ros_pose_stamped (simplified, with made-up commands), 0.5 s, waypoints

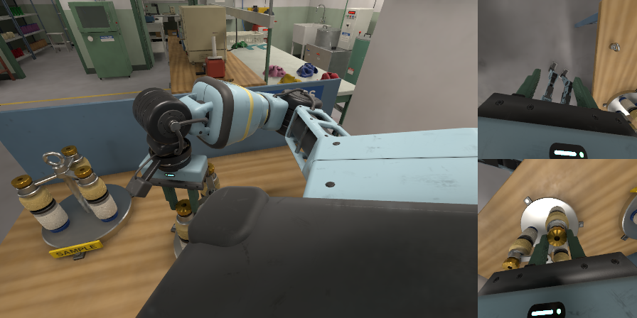R 351 -305 222, 0 0 -100, 96 28 0, 35. L 397 252 317, 0 1 -100, 31 -95 -1, 64. Base. Head -66 38. Camera 122 -80 577, 32 -72 -61, -91 -41 0
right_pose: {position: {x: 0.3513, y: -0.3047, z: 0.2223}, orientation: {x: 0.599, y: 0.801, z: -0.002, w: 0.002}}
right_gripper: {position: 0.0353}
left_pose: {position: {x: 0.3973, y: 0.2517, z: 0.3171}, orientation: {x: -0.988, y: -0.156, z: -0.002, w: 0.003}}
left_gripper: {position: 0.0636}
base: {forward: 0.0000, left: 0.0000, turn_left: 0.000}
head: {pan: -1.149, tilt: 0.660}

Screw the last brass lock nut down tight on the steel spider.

right_pose: {position: {x: 0.3525, y: -0.3015, z: 0.2222}, orientation: {x: 0.916, y: 0.400, z: 0.001, w: -0.002}}
right_gripper: {position: 0.0000}
left_pose: {position: {x: 0.3980, y: 0.2528, z: 0.3163}, orientation: {x: -0.988, y: -0.156, z: -0.001, w: 0.003}}
base: {forward: 0.0001, left: 0.0001, turn_left: 0.000}
